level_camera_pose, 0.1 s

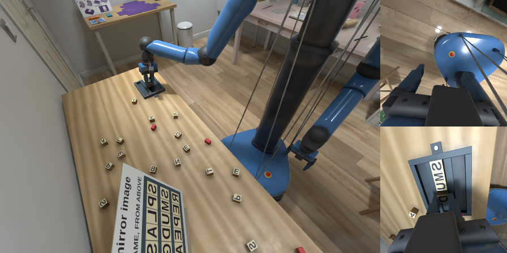R -283 623 864, -16 98 -9, 83 18 53, 25. L 491 823 422, 0 100 0, -67 0 74, 94. Base. Camera 1448, -4 77 63, 100 6 0
R429656466484598491583518553025 L623706355500600500433500574094 B500500500

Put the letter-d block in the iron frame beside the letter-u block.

R429657466487599493584515553015
